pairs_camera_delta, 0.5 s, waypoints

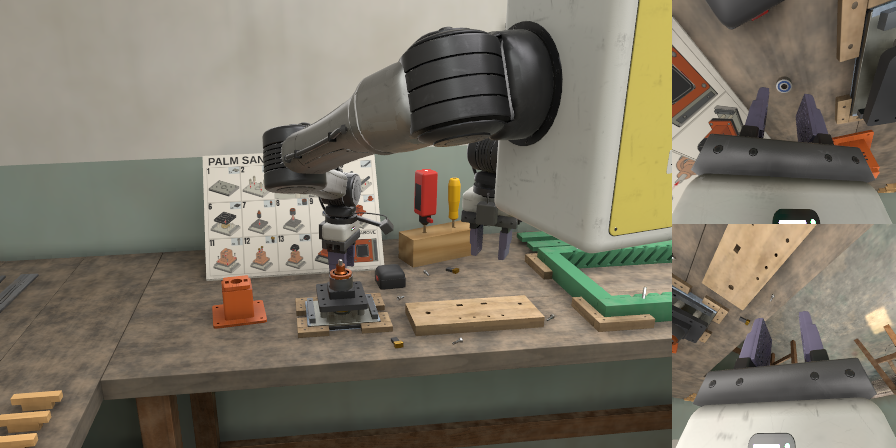R 273 43 1047, 2 95 32, 88 14 -46, 37. L 13 89 1318, 2 95 32, -39 30 -87, 36. Base. Camera 564, -2 -95 -32

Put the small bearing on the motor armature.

R: position x=-1 y=+0 z=+0 rotation rx=+0.0 ry=+0.0 rz=+0.1 | L: position x=+1 y=+38 z=+13 rotation rx=+0.1 ry=+0.2 rz=-0.3 | base forward=+0 left=+0 turn_left=+0.0
